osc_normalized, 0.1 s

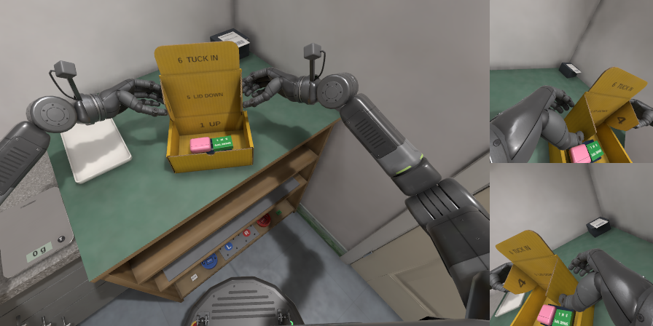R 569 -32 991, -8 89 -44, 100 10 0, 53, tips 15 13 124, 21 80 125, 4 80 125, -12 81 122, -27 83 109. L 549 176 991, 7 -89 -44, -100 -8 1, 53, tips 15 -12 124, 21 -80 125, 4 -80 125, -12 -81 122, -28 -83 109. Base. Head -2 52. Camera 89 -15 1366, 58 -1 -82, -4 -100 -1

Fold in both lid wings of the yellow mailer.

[0.013, 0.032, 0.003, 0.000, 0.000, 0.000, -0.08, 0.000, 0.000, 0.000, 0.000, 0.000, 0.000, 0.000, 0.000, 0.000, 0.000, 0.000, 0.000, 0.000, 0.000, 0.000, 0.020, -0.031, -0.002, 0.000, 0.000, 0.000, -0.09, 0.000, 0.000, 0.000, 0.000, 0.000, 0.000, 0.000, 0.000, 0.000, 0.000, 0.000, 0.000, 0.000, 0.000, 0.000, 0.000, 0.000, 0.000, 0.000, 0.000]
